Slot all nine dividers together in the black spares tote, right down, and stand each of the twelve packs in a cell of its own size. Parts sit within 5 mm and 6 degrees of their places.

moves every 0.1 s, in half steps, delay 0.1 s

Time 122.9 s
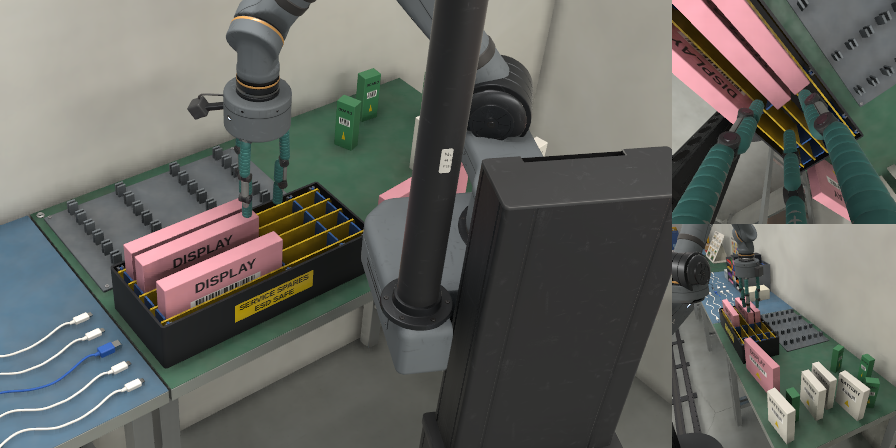C540 R492758573500600500438500578052e530640564

R611500547498496498500
R611500547500496498500
R612500545500496498500
R612500545500496498500
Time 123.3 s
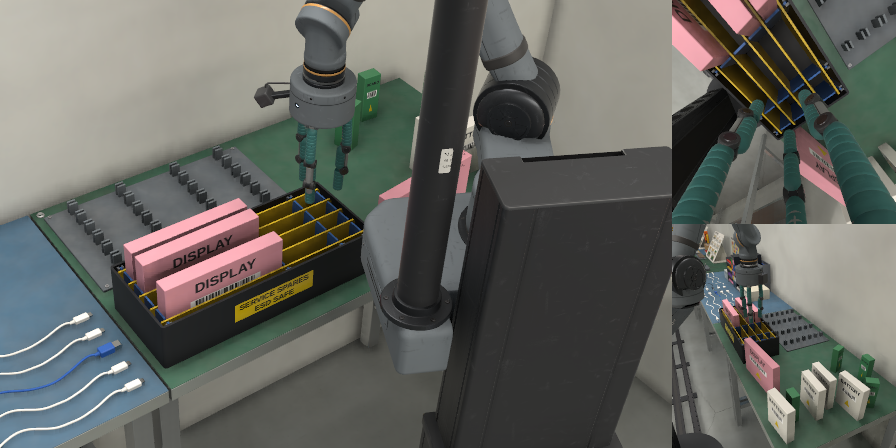C540 R516758583500600500435500576052e547636569

R612502545500496498500
R611502547500496498500
R609502547e579500514
R606504544500498498500e577504512
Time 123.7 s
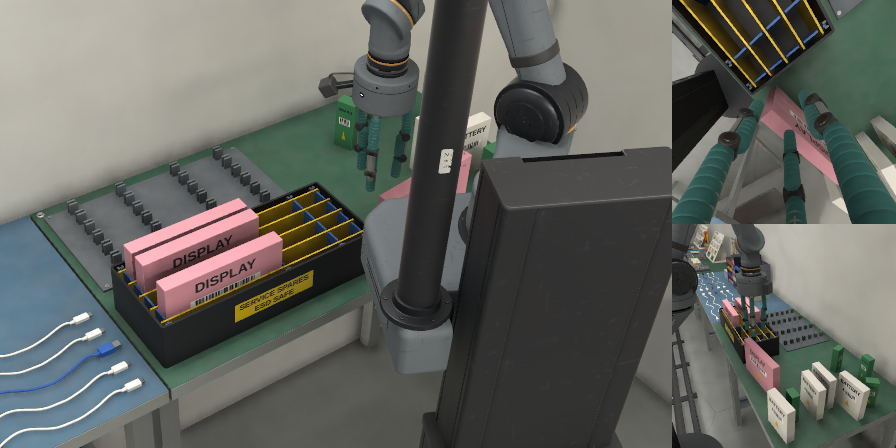C540 R540759593500600500433500574052e564635573

R593506535500496500500e563504512
R574508530e548508513
R549510521e531508510
R530510514e515504509
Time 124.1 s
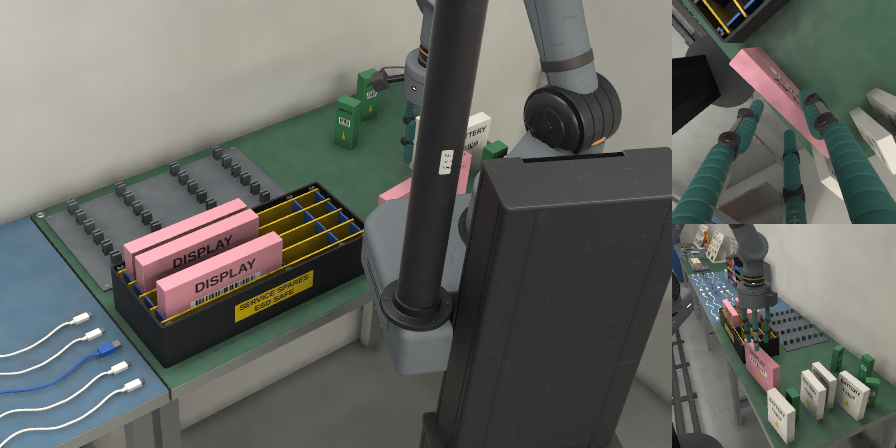C540 R557760599500600499432500573052e576636575

R513506506e505504505
R504502503
hold
hold
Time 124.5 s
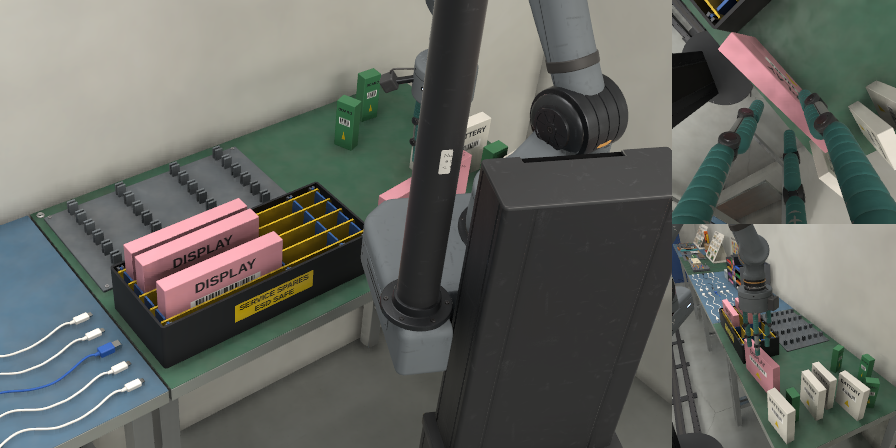C540 R559761600500600499432500573052e576637576

R498516500500498498500
R498530500
R500530500
R500522500
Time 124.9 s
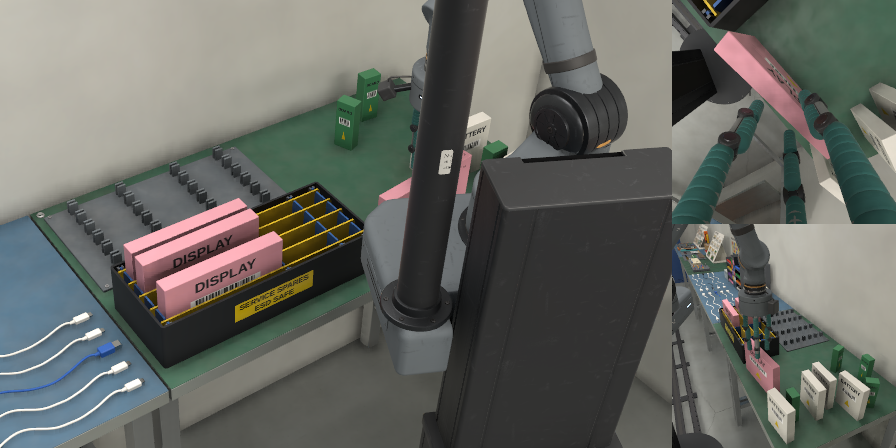C540 R558766600501600499431501573052e573639579

R500512500
hold
hold
R500500500500500500476
hold
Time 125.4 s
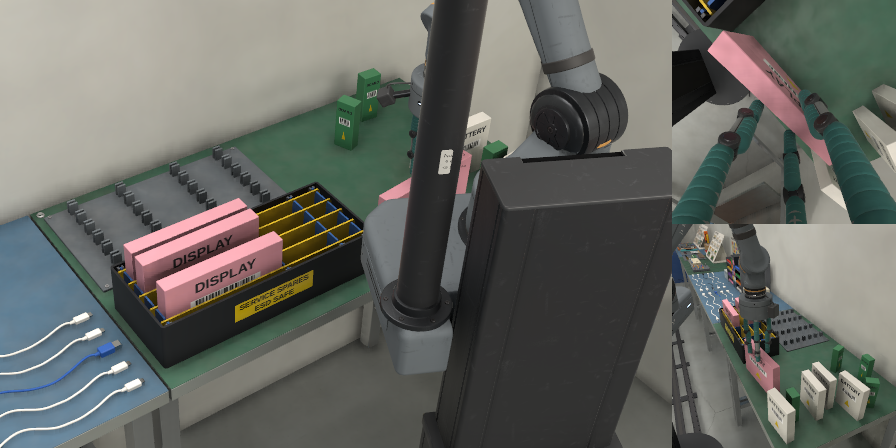C540 R558768600501600500431501573052e573640580

hold
hold
hold
hold
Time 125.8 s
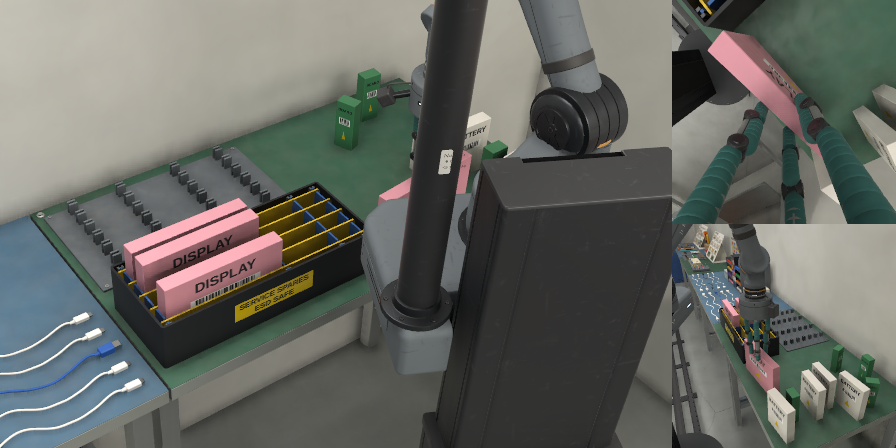C540 R558768600501600499431501573039e573640580

hold
hold
R500476500
R500450500
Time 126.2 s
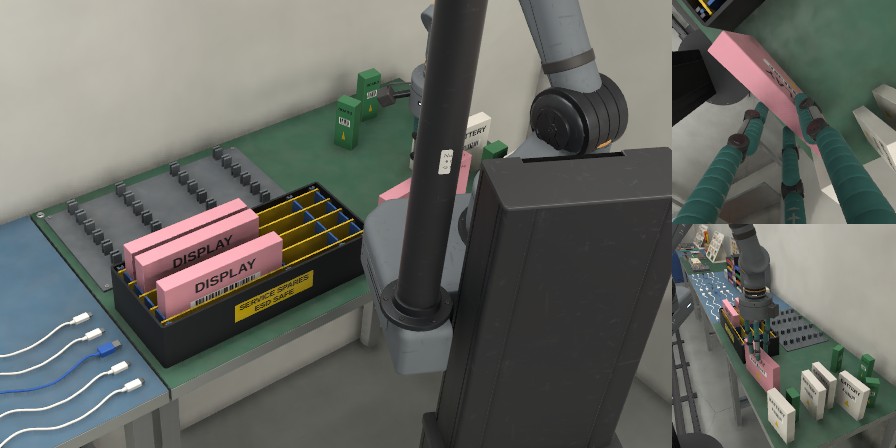C540 R558767600501600499431501573039e573639579

R496418497502502500500
R493396495
R484386489500502500500
R473388483498504500500
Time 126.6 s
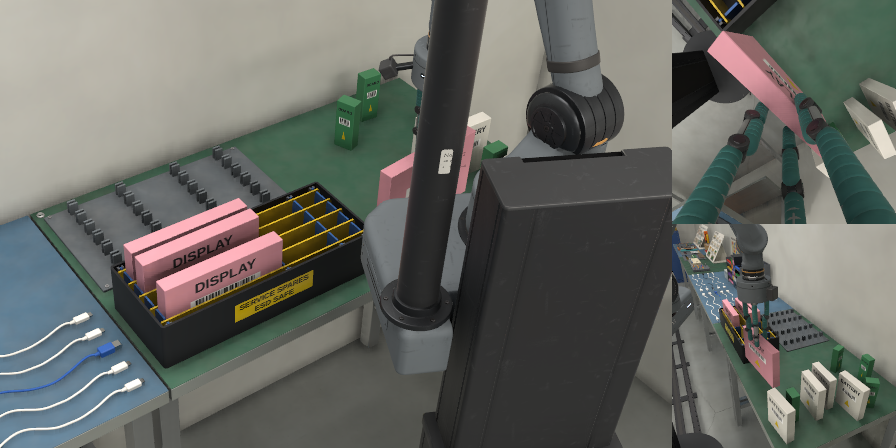C540 R557748599501600501432500573038e583630565

R452402473
R432422459498504498500
R412454447
R399482441500504500500
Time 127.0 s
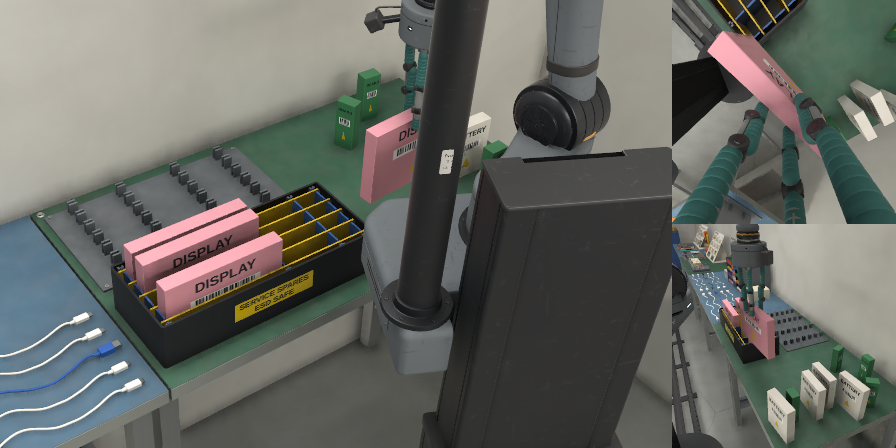C540 R546729592501600500434501575038e583628558

R394498436
R394500436498502502500
R396498436498504502500
R398498436
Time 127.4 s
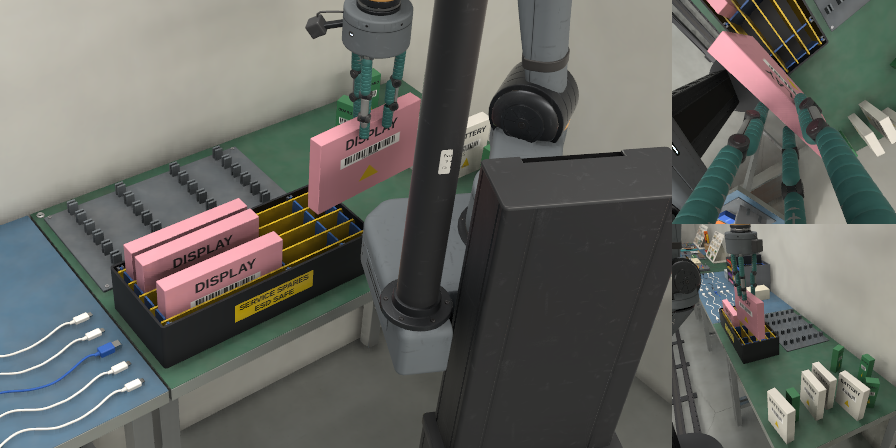C540 R526728581502600500436501576038e573628559

R396500436499504504500
R396500436
R397500438500502502500
R397500438500504502500
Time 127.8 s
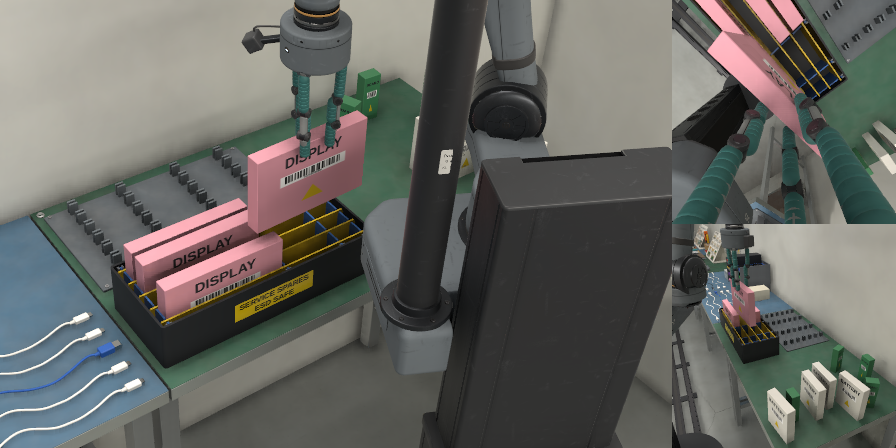C540 R501728565502600500438501578038e550630557

R397502438
R403504441500502502500e418524479
R416506448500502502500e428528481
R432508459
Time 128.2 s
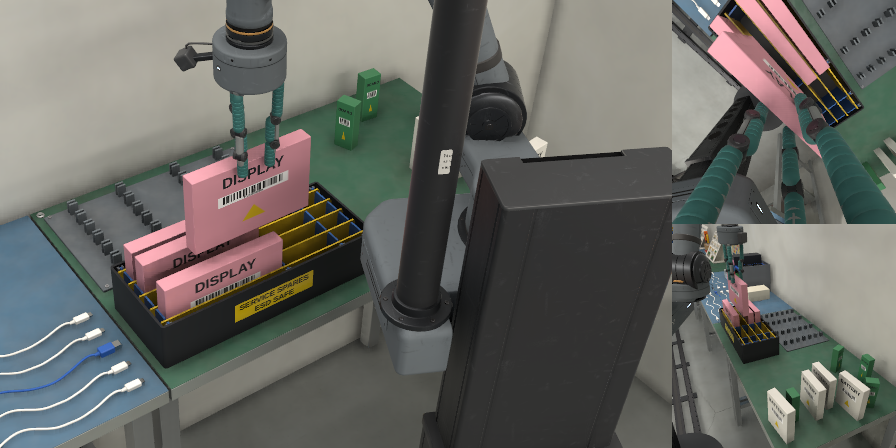C540 R479729552502600500440501580038e532636553

R454508473
R472510485
R487506494
hold
